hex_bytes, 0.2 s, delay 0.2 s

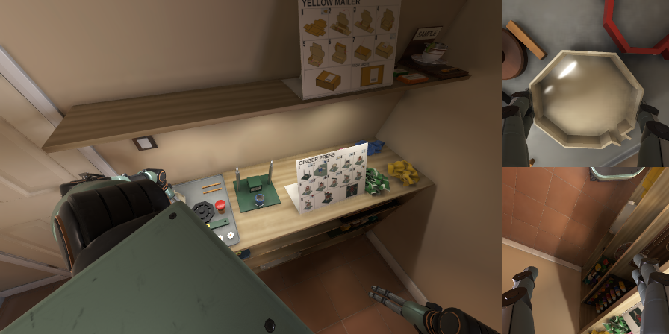R 447 669 18, 17 97 19, -75 0 66, 126, tips 0 -75 146, 12 74 147, -12 74 147. L -422 818 469, 0 100 0, -89 0 46, 126, tips 0 74 145, 12 -72 147, -12 -72 147. Base. Head 41 48. Camera 1705, 0 74 67, 100 0 0

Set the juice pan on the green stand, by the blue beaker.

8008008008008008000008008008008008008008008008007AB7A671D7FE7FF6B919F800800800800800800800800800800800800800800
